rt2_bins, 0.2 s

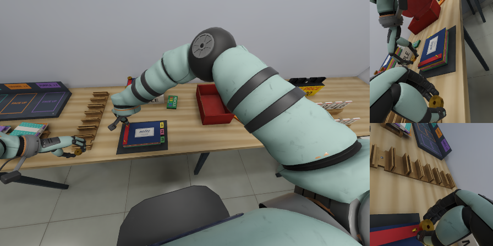R 518 149 77, 0 1 -100, 81 59 0, 18, tips 12 22 104, 18 52 106, 4 54 105. L 404 311 85, -1 0 -100, -52 85 0, 19, tips 12 -23 104, 18 -54 105, 4 -55 105. Base. Camera 140 -17 544, 54 -17 -82, -25 -97 4

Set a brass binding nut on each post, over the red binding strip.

0 128 128 128 128 128 128 244 128 128 128 128 128 128 128 128 128 128 128 128 128 128 128 242 128 128 128 128 128 128 128 128 128 128 128 128
